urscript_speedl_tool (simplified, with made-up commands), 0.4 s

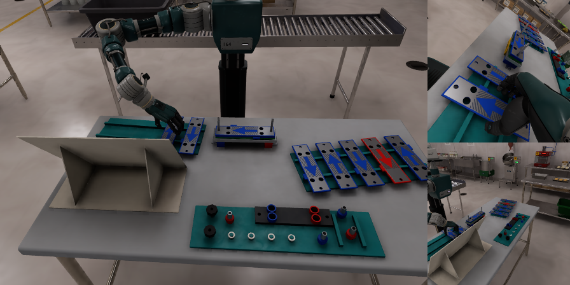R -200 700 901, 0 99 12, 99 2 -16, 67, tips 15 6 125, 21 88 126, 4 88 126, -13 88 122, -28 89 109. Base. Camera 751, -2 66 75, 100 4 0

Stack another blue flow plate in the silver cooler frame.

speedl(in_tool([-0.006, 0.000, 0.046, -0.01, 0.01, -0.01]), a=5)
rq_move(77)
set_thumb([0.000, 0.000, 0.000])
set_index([0.000, 0.000, 0.000])
set_middle([0.000, 0.000, 0.000])
set_ring([0.000, 0.000, 0.000])
set_little([0.000, 0.000, 0.000])
set_base([0.000, 0.000, 0.000])
